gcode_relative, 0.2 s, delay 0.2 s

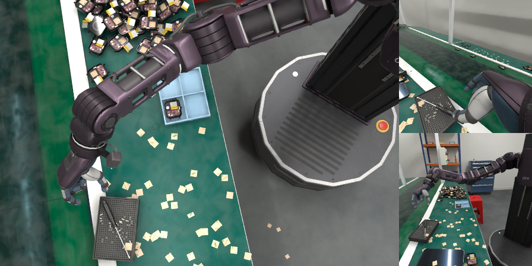R 652 -405 116, 26 43 -86, 86 -51 0, 29, tips 13 10 104, 13 68 105, 5 36 62, -8 34 55, -18 33 50. Camera 570 -198 895, -18 -12 -98, -55 84 0

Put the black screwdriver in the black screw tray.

G91 G1 X-0.1 Y-0.3 Z0.3 A0.2 B0.0 C0.0 S29.4
